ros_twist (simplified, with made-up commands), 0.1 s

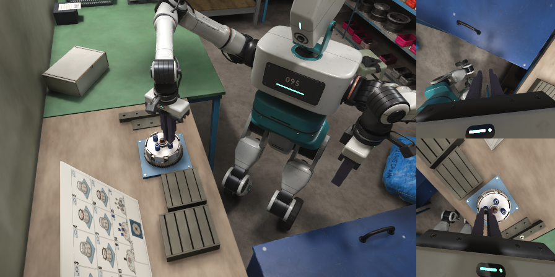R 483 -261 120, 0 0 -100, 4 -100 0, 9. L 400 249 206, 0 0 -100, 99 -17 0, 20. Base. Camera 989 171 855, -58 -33 -74, -54 84 5

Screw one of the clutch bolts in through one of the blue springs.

right_twist: {linear: {x: 0.000, y: 0.000, z: -0.007}, angular: {x: 0.00, y: 0.00, z: 0.00}}
right_gripper: {position: 0.000}
left_twist: {linear: {x: 0.000, y: 0.000, z: 0.000}, angular: {x: 0.00, y: 0.00, z: 0.00}}
left_gripper: {position: 0.020}
cmd_vel: {linear: {x: 0.000, y: 0.000}, angular: {z: 0.00}}
